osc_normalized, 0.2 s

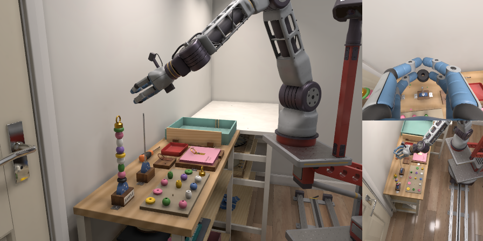R 953 120 1094, 75 -39 -54, -46 -89 0, 0, tips 18 -8 144, 18 7 144, -18 21 147, -18 -19 147. Base. Camera 899 1131 1243, -9 -97 -24, -100 10 -1

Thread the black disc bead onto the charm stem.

[-0.058, 0.045, -0.102, 0.000, 0.000, 0.000, 1.00, 0.000, 0.000, 0.000, 0.000, 0.000, 0.000, 0.000, 0.000, 0.000, 0.000, 0.000, 0.000, 0.000, 0.000, 0.000]
